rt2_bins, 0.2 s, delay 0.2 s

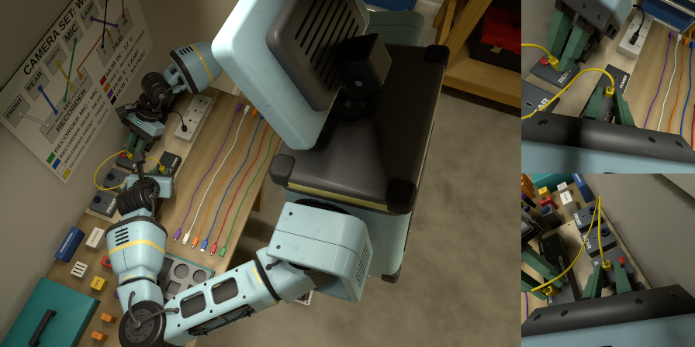R 587 74 54, 19 68 -71, 97 -26 0, 21. L 484 96 52, 19 -68 -71, -96 -26 0, 21. Base. Camera 74 460 1113, 13 -40 -91, -93 -36 3

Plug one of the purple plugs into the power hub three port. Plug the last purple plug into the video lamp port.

0 126 123 134 128 128 128 207 127 133 133 128 128 128 207 128 128 128
